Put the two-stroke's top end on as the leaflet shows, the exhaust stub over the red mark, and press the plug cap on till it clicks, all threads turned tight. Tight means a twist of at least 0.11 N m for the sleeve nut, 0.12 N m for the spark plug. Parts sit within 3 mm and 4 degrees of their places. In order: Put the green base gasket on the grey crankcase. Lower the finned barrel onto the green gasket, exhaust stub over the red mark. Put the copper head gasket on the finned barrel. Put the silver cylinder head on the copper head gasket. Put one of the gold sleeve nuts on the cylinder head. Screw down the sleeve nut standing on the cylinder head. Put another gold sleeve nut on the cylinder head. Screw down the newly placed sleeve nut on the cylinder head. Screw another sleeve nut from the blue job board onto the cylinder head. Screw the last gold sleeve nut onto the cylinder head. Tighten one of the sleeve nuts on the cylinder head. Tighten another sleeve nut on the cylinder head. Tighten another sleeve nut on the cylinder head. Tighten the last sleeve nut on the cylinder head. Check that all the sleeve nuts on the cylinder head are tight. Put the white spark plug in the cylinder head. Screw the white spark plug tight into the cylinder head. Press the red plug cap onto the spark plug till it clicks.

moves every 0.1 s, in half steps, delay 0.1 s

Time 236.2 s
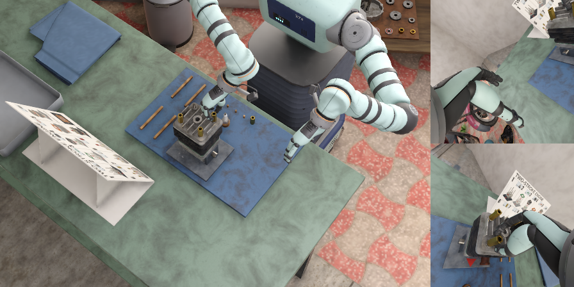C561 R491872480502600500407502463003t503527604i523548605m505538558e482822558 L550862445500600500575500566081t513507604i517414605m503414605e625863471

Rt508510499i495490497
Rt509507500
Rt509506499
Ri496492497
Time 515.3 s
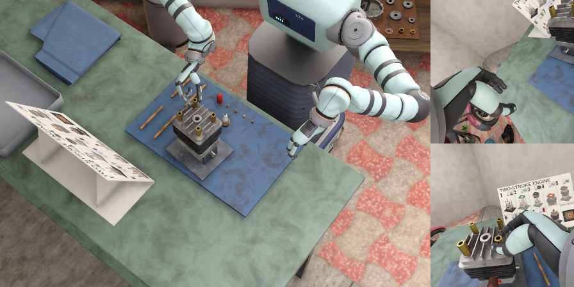C561 R477873493536556425410500456004t513526604i513551606m505537562e445835598 L550862445500600500574500567034t513484604i517437605m504437605e632852474

Rt501507498i502490497
Rt502518493i504478491m500500498
Rt503528487i506469484m500500497
Rt503528486i506469482
Rt504529486m500500497
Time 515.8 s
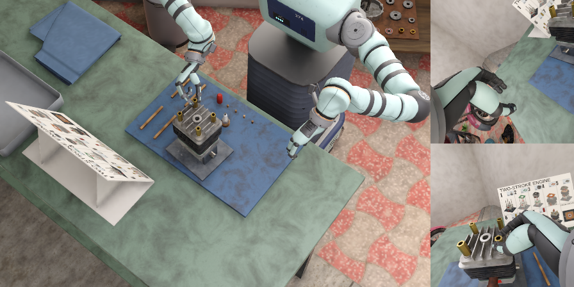C561 R477873493536556425410500456001t512528604i514548605m505537560e445835598 L550862445500600500574500567034t513484604i517437605m504437605e632852474

hold
Rm500500497
hold
R498496506500512500500
R500496506500526500500m500500498
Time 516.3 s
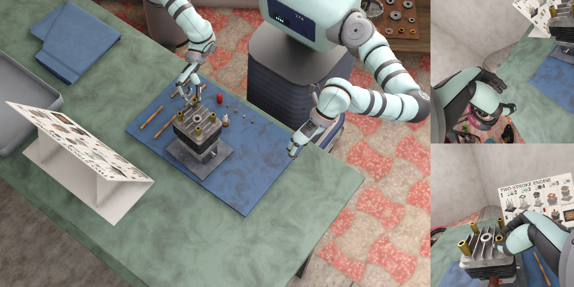C561 R477873492537556426410500456001t512529604i514548605m505537557e445835598 L550862445500600500574500567034t513484604i517437605m504437605e632852474

R502496506500532500500
R500498506500532500500e530464460
R500498508500534500500m500500498
R500494512498534500500e536464460
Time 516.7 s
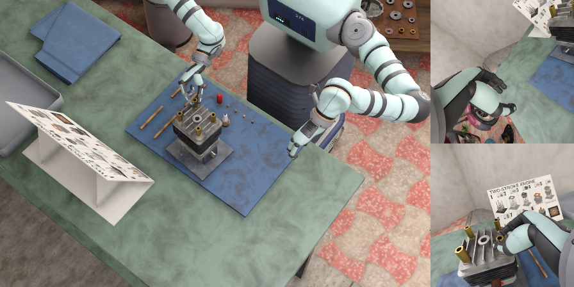C561 R477873492520556420403500476000t513529604i514546605m505537555e449830590 L551862445500600500574500567034t513484604i517437605m504437605e632852474

R502494512498534500500i505473484m500501498e540468456
R502494512500534500500e546464456
R502494512502534500500e552462458
R502494514500532500500e554466460
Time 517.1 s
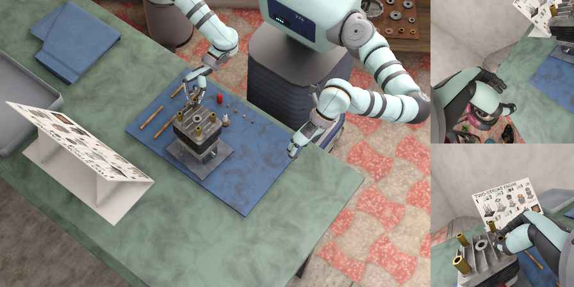C561 R477873491497556417400500504000t514532603i514544604m505538553e461820579 L550862445500600500574500567034t513484604i517437605m504437605e632852474

R502494514500522500500e538478474
R500494514500510500500
hold
hold
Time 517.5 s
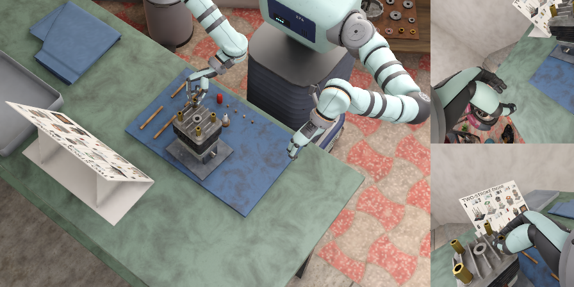C561 R477873491486556418401500517000t515532603i515543604m505538553e466817575 L550862445500600500574500567034t513484604i517437605m504437605e632852474

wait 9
Ri505476486
hold
hold
R500494514
R500496506
hold
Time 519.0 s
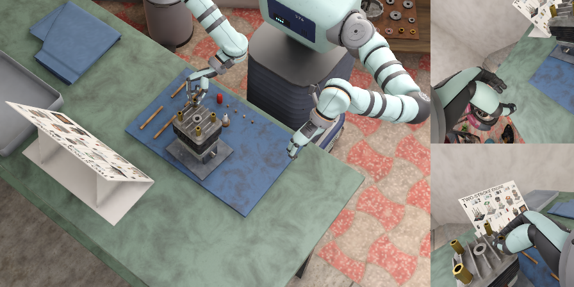C561 R476873491485556418402500518000t515533603i514542604m505538553e466817575 L550862445500600500574500567034t513484604i517437605m504437605e632852474

hold
Rt501526486i505477486
hold
Rt500524488i504479488
Rt500511495i502490495
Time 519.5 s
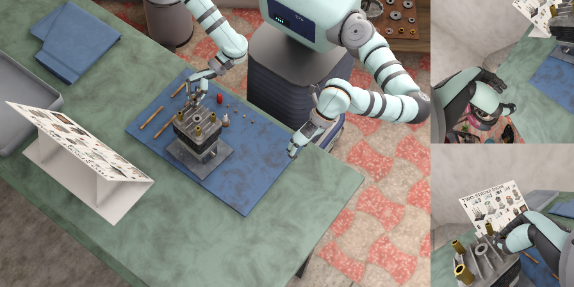C561 R476873490485556418402500518000t515534602i515540603m505538553e467817575 L550862445500600500574500567034t513484604i517437605m504437605e632852474

Rt500498500i500501500
Rt500497499i500503500
Rt500497499i500502500
Ri500502499
Rt500499500i500502500
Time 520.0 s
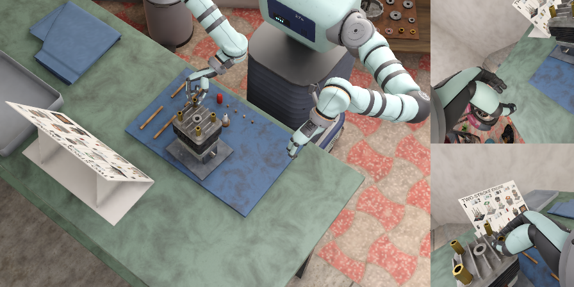C561 R476873492485556418402500518001t516528603i514546604m505538553e466817575 L550862446500600500574500567034t513484604i517437605m504437605e632852474

Rt499493501i499510500m500500502
Rt497491502i498513501m500499506
Rm500499504
Rt498497501i499505501m500499506
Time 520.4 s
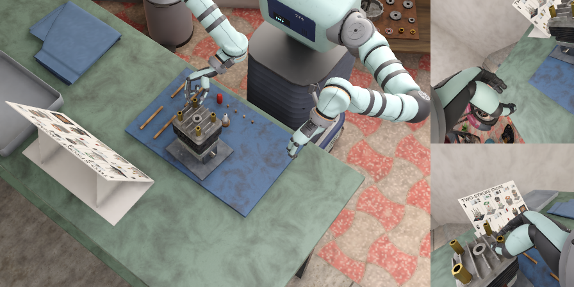C561 R477873492485556418402500518012t514522604i513556605m506537556e466817575 L550862445500600500574500567034t513484604i517437605m504437605e632852474

Rt499500500m500500505
hold
Rt500501500i500499500
hold
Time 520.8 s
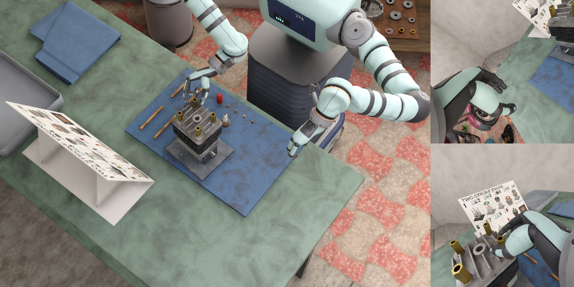C561 R477873492485556418402500518014t513521604i513559605m506537562e466817575 L550862445500600500574500567034t513484604i517437605m504437605e632852474

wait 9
R500496506500496500500
R498496510500492500500e494496512
R498494512500486500500e492492520
R498494510500478500500e480498528
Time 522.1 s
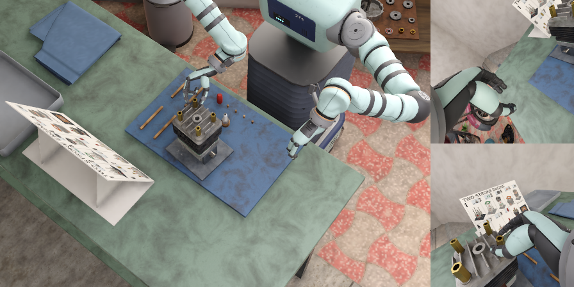C561 R476873493489556418401500513014t513521604i513559605m506537562e465816578 L550862445500600500574500567034t513484604i517437605m504437605e632852474

R496496508500472500500e468508536
R496498508500468500500
R496498506500466500500
R498494506500468500500
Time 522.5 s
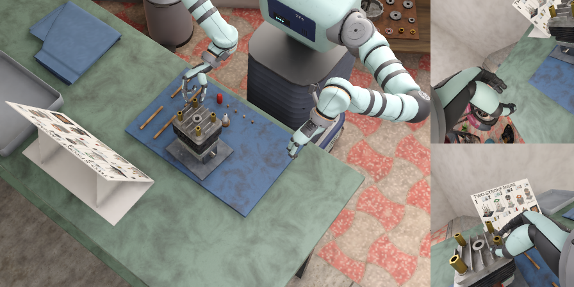C561 R477873494507556418400500491014t513521604i513559605m506537562e458818587 L550862445500600500574500567034t513484604i517437605m504437605e632853474

R500496508500472500500
R498496506498476500500
R498498504498482500500
R498496504500488500500
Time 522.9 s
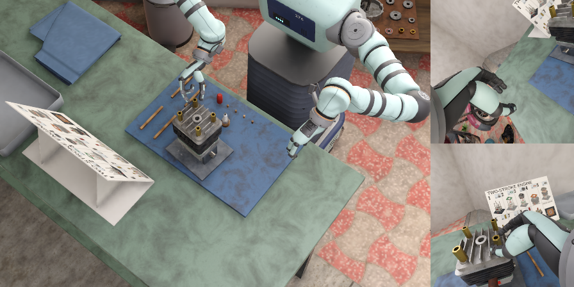C561 R477873494522556420404500473014t513521604i513559605m506537562e453821593 L550862445500600500574500567034t513484604i517437605m504437605e632852474

R500496504500492500500
hold
hold
R500498500t500503500i500497500
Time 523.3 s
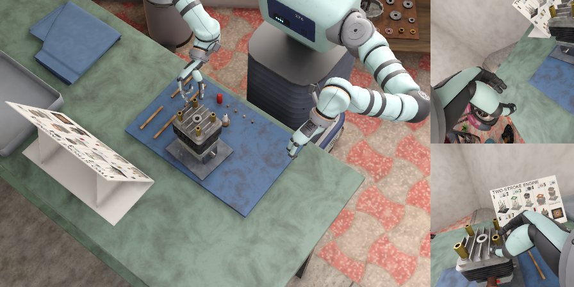C561 R477872495527556422406499467014t513521604i513559605m506537562e451822595 L550862445500600500574500567034t513484604i517437605m504437605e632853474

R500498498t500504500i500495500
R500498496t500504500i500495500
Rt500504500i501495500
R500496500t500504500i501495500
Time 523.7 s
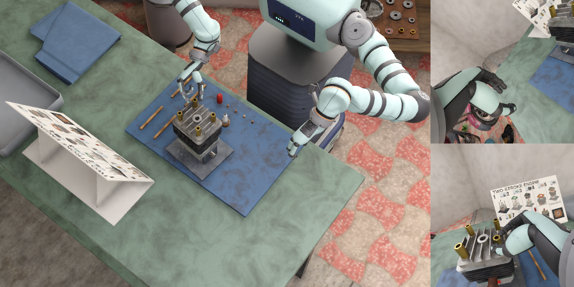C561 R477873494527556422406500467009t513524604i513555606m506537562e451823595 L550862445500600500574500567034t513484604i517437605m504437605e632852474

Rt500504500i501495500
Rt500504500i500495500
Rt500505499i500494498
Rt502517493i503482492m500500498
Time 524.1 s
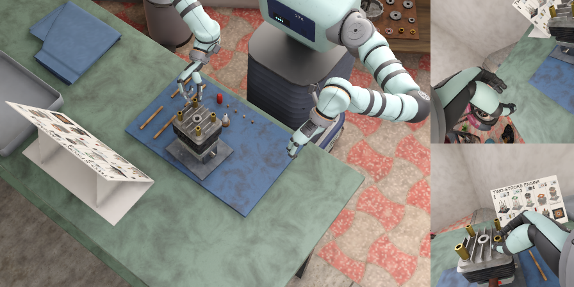C561 R477873494527556422406499467004t513527605i513550606m506537562e452823594 L550862446500600500574500567034t513484604i517437605m504437605e632852474

Rt504527487i506473485m500500497
Rt504529485i506471483
Rt504530485m500500497
Ri506471484
Rm500500497
hold
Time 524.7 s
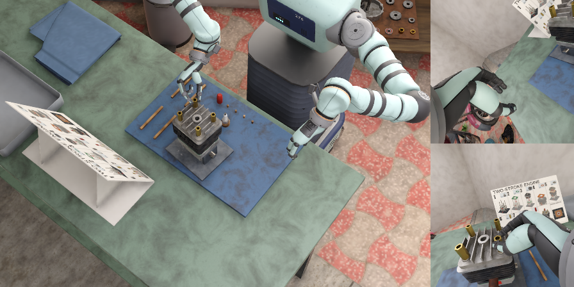C561 R477873493527556422406500467001t513529604i513549605m506537558e452823594 L550862445500600500574500567034t513484604i517437605m504437605e632852474

hold
R502496504500514500500m500500498
R502496506500526500500
R504496506500530500500
R504498506500530500500m500500498
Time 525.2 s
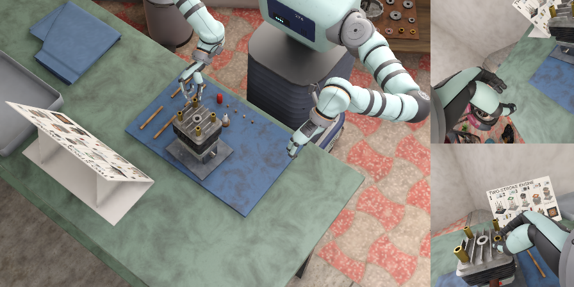C561 R477873493520556419403500476001t512529604i513549605m506537555e454821591 L550862445500600500574500567034t513484604i517437605m504437605e632852474

R502498506500530500500
R502498506500530500500
R500498506500518500500
R498498506500506500500t507527486i506469482m500501499
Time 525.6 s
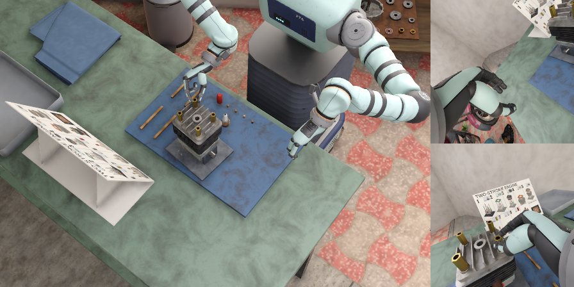C561 R477873493500556417400500500001t510530603i514550606m506537553e461817582 L551862445500600500574500567034t513484604i517437605m504437605e632852474

hold
hold
hold
hold
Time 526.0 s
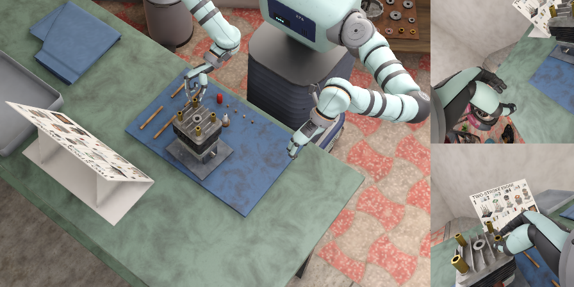C561 R477873493499556417400500501001t511530603i514550606m506538552e462817582 L551862445500600500574500567034t513484604i517437605m504437605e632852474

R498498506500514500500e522490480
R500498506500526500500
R500498506500520500500
hold
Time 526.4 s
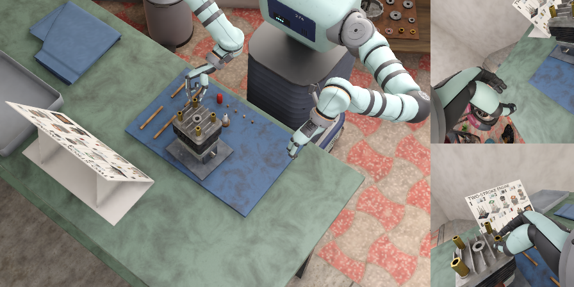C561 R477873493490556418401500512001t510530603i514550606m506538552e466815578 L551862445500600500574500567034t513484604i517437605m504437605e632852474

R498498508t509527487
hold
hold
hold
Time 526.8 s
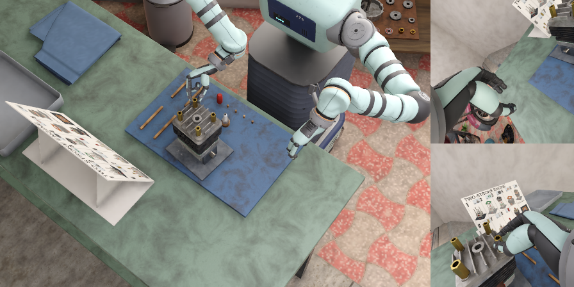C561 R477873494489556418401500513001t511530603i514550606m506538552e467814578 L550862445500600500574500567034t513484604i517437605m504437605e632852474

hold
hold
hold
hold
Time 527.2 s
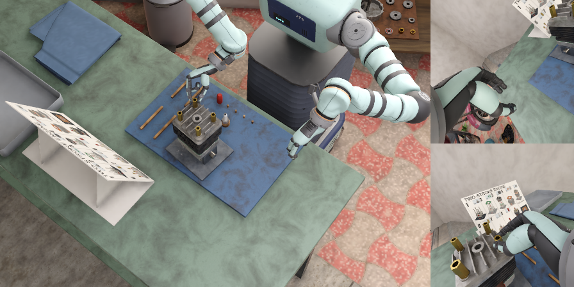C561 R477873494489556418401500513001t512530603i514550606m506538552e467814578 L551862445500600500574500567034t513484604i517437605m504437605e632852474

R500498506500516500500e524492480
R500498506500528500500e548484466
R500496504500522500500
hold
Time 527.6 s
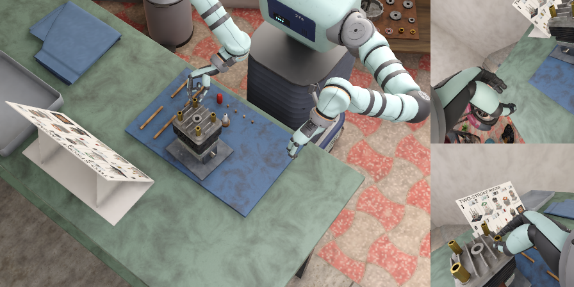C561 R477873493479556420403500525001t511530603i514550606m506538552e473812573 L551862445500600500574500567034t513484604i517437605m504437605e632852474

hold
hold
R498496504500500500500t510528486
hold
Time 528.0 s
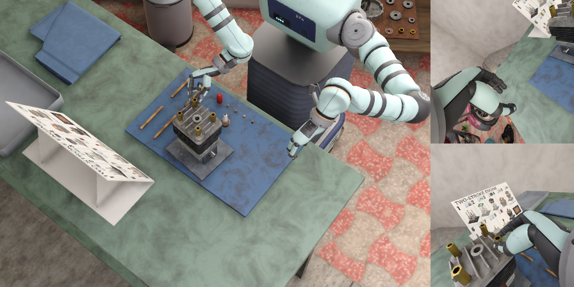C561 R477873493478556420404500526001t511529603i514549606m506538552e473812573 L550862445500600500574500567034t513484604i517437605m504437605e632852474

hold
hold
R500496504500500500500
hold
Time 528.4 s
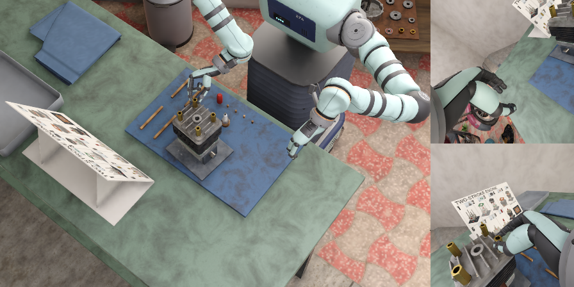C561 R477873493478556420403500526002t511530603i514549606m506538552e473812573 L550862445500600500574500567034t513484604i517437605m504437605e632852474

hold
hold
hold
hold
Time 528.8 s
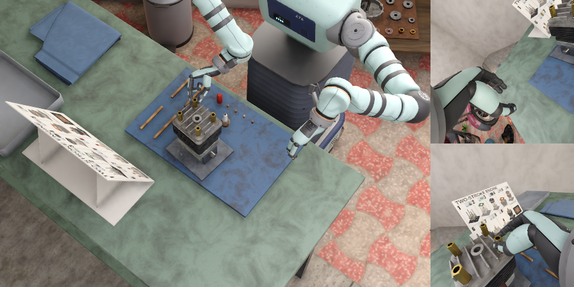C561 R477873493479556420403500526001t511530603i514550606m506538552e473812573 L550862445500600500574500567034t513484604i517437605m504437605e632852474

hold
hold
hold
Rt506516494i503482492
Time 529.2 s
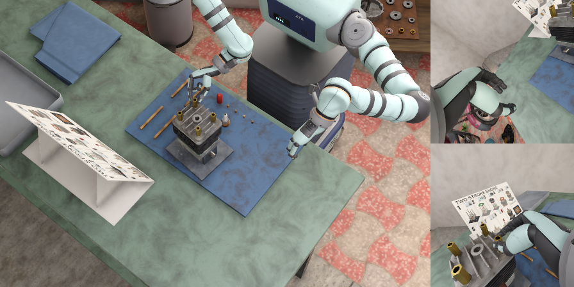C561 R477873493479556420403500526002t512530603i515550606m506538552e473812573 L550862445500600500574500567034t513484604i517437605m504437605e632852474

Rt500502500i500498500
Rt500499500i499501500
Rt500499500i499501500
Rt501498499i499501499
R500498502t500498499i499502499
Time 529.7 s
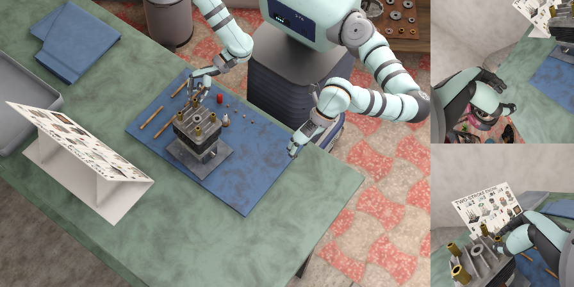C561 R477872494479556420403500526005t511527604i514552606m506538552e473812573 L550862445500600500574500567034t513484604i517437605m504437605e632852474

Rt501493500i498507499m500499503
Rm500499505
Rt501496501i499504500
Rt501499501m500500505
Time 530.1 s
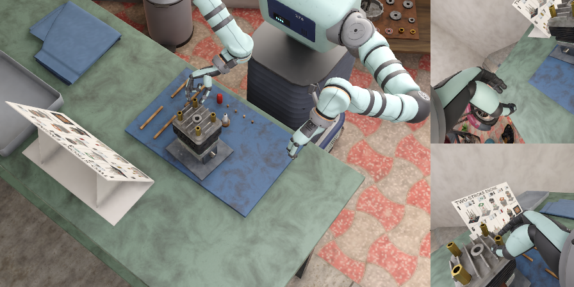C561 R477872493479556420403500526014t512521604i512558605m506537556e474812573 L550862445500600500574500567034t513484604i517437605m504437605e632852474

Ri500499500m500500502
Rm500500502
Rm499500502
hold
Rm500500502
R500492504m500500502
R498478506500502500500
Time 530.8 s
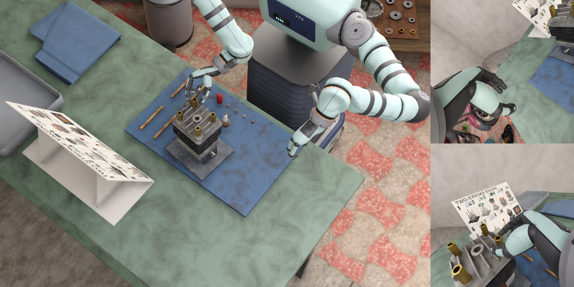C561 R477872493479556420403500526013t512521604i512558605m505537561e474812573 L550862445500600500574500567034t513484604i517437605m504437605e632852474

R492466502500498500500
R486460494500488500500m500500501
R476466486500480500500
R468482476500472500500
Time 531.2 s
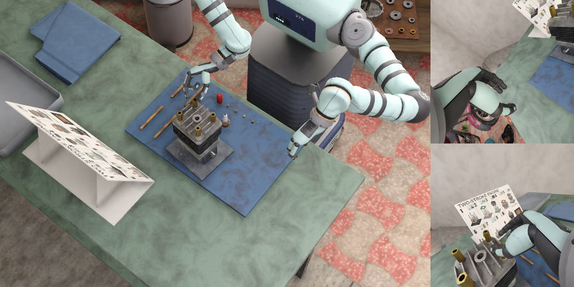C561 R476867493481556420403500523013t512521604i513558605m505537562e472810577 L551862445500600500574500567034t513484604i517437605m504437605e632852474

R464496472502468500500
R462498470502466500500
R466502474500466500500
R472510482500466500500
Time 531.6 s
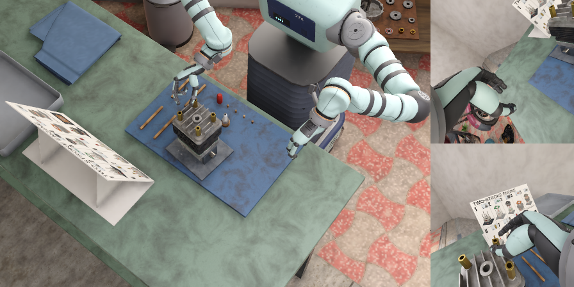C561 R468865485503558419400500497013t512521604i513558605m505536562e460817585 L550862445500600500574500567034t513484604i517437605m504437605e632853474

R482516490500470500500
R490522498500476500500
R496526502500484500500
R500524502500492500500
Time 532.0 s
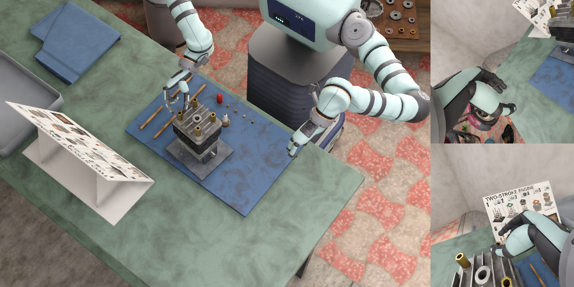C561 R465870483519558421403500476013t512521604i513558605m505536562e454823588 L550862445500600500574500567034t513484604i517437605m504437605e632852474

R502516502
hold
R500498504
hold
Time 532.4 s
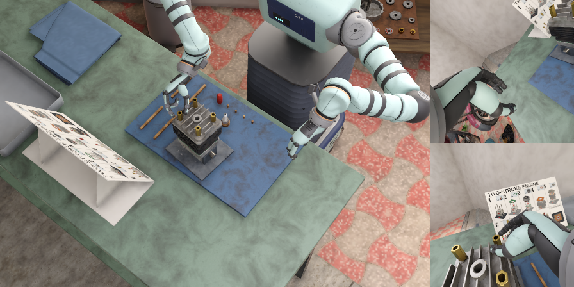C561 R465873483521558422403500474013t512521604i513558605m505536562e453825588 L550862445500600500574500567034t513484604i517437605m504437605e632852474

hold
Rt500505500i500495500
R502496500
Ri500495500
Rt500504500i500495500
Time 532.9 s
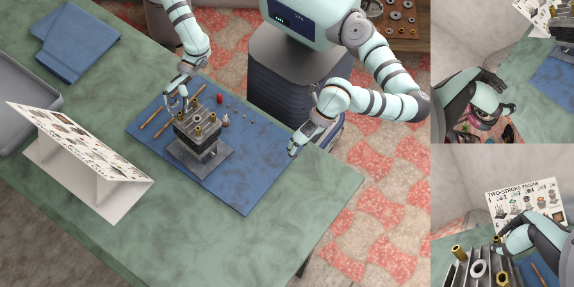C561 R466873482521559422403500474008t512525604i513554605m505536562e453825588 L550862445500600500574500567034t513484604i517437605m504437605e632852474

Rt500504500i500495500
R500498502t500504500i501494500
Rt501505498i501494498
Rt502517493i503483492m500500498
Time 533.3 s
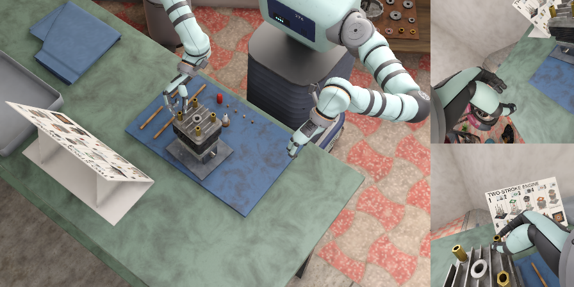C561 R466873482521558422403500474004t512527605i513551606m505537562e453825588 L550862446500600500574500567034t513484604i517437605m504437605e632852474

Rt503527487i505473485m500500497
Rt504530485i506471484
Rm500500497
Rm500500497
Rt504528486
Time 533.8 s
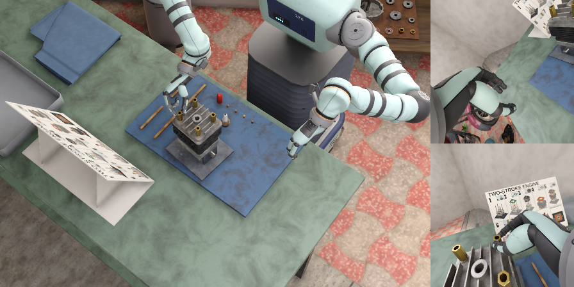C561 R466873482521559422403500474001t512529604i514549605m505537559e453825588 L550862445500600500574500567034t513484604i517437605m504437605e632852474

Rm500500497
R500496504500502500500
R502496504500514500500
R502496504500528500500m500500498
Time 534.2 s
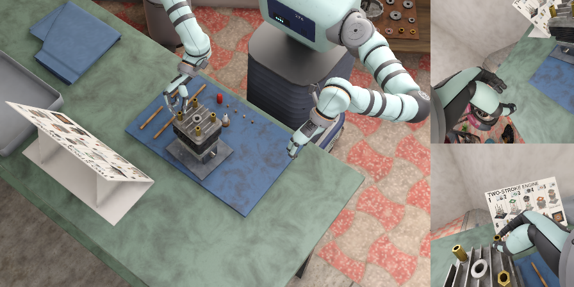C561 R466873482519559421403500476001t512529604i514549605m505537556e453824587 L550862445500600500574500567034t513484604i517437605m504437605e632852474

R504496504500532500500
R504496504500534500500
R504498504500534500500t507528486m500501498
R502498504500532500500
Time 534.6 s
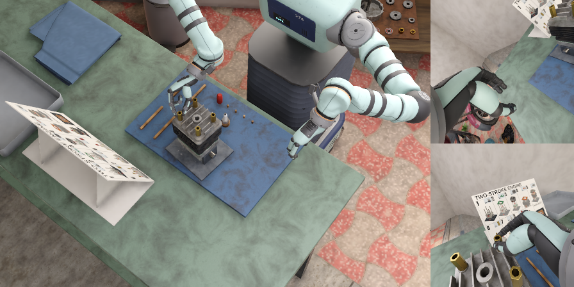C561 R466873482497559419400500504001t510530603i514550606m505537554e461820578 L551862445500600500574500567034t513484604i517437605m504437605e632852474

R500498504500520500500
hold
hold
R498498504500502500500
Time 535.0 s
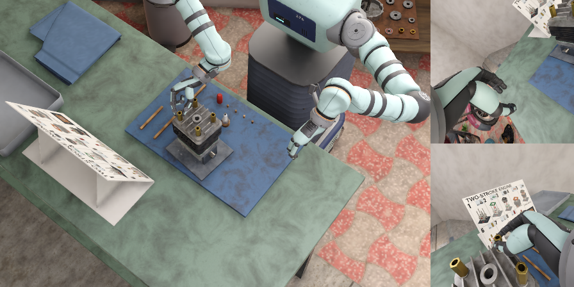C561 R466873482491559420401500512001t510530603i514550606m505538553e464820575 L551862445500600500574500567034t513484604i517437605m504437605e632852474

R498498504500510502500
R500498504500518502500
R500498502500520500500t509527487
R500498502500520500500
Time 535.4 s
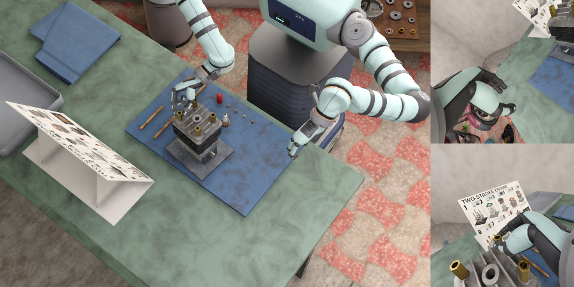C561 R466873482483559421402500520001t510530603i514550606m505538553e466819573 L551862445500600500574500567034t513484604i517437605m504437605e632852474

R498498504
hold
R498498504498502500500
hold
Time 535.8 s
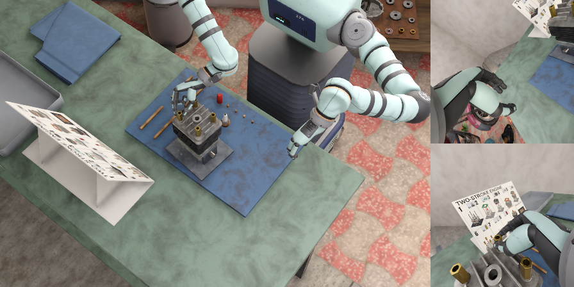C561 R466873482478558422404500527001t510530603i514550606m505538553e469819570 L551862445500600500574500567034t513484604i517437605m504437605e632852474

hold
hold
hold
hold
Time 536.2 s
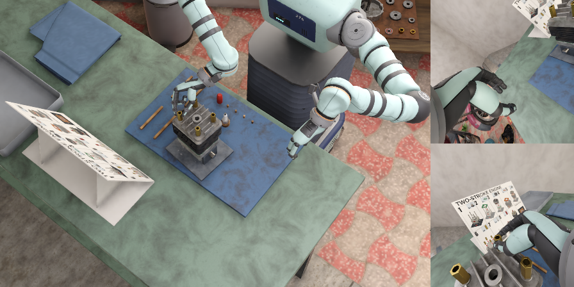C561 R466873482478558422404500527001t511530603i514550606m505538553e469819570 L551862445500600500574500567034t513484604i517437605m504437605e632852474

Rt510527487i506470483
hold
Rt506517494i503481492
Rt501503499i501497499
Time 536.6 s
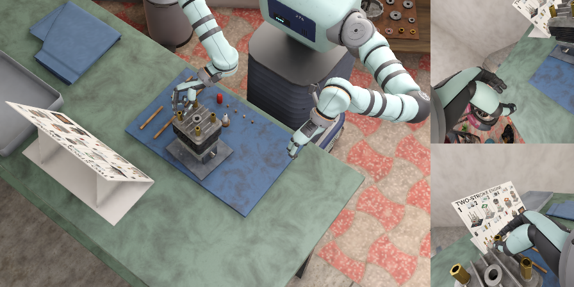C561 R466873482478558422404500527002t511530603i513550606m505538553e469819570 L551862445500600500574500567034t513484604i517437605m504437605e632852474

Rt500499500i501501500
Ri500502500
Rt500499500i500502500
Rt500499500i499502500
Rt501494500i500506500m500499503
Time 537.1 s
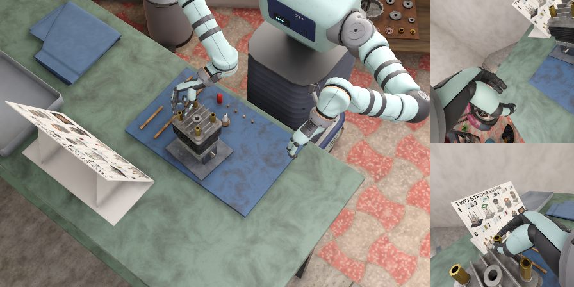C561 R466873482478558422404500528005t510527604i514553606m505538553e470819570 L550862445500600500574500567034t513484604i517437605m504437605e632852474

Rt502493500i499505499m500499506
Rm500498506
Rt501498501i499501500m500500506
R500496504m500500504
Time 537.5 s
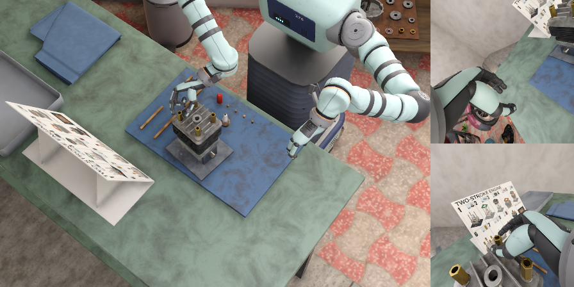C561 R466873482478558422404500528013t512521604i513558605m505536558e470819570 L550862445500600500574500567034t513484604i517437605m504437605e632852474

Rm500500502
Rm500500502
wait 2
R500482502
R500468502
